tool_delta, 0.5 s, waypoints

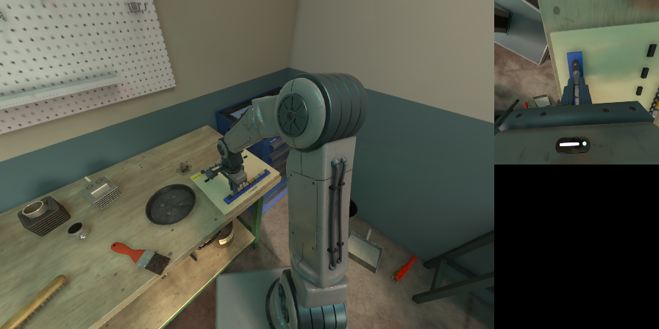R -54 574 450, 0 100 0, -68 -1 73, 7. Base. Camera 643, 0 70 72, 100 0 0

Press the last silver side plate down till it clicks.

R476481416500500500552 B500500500
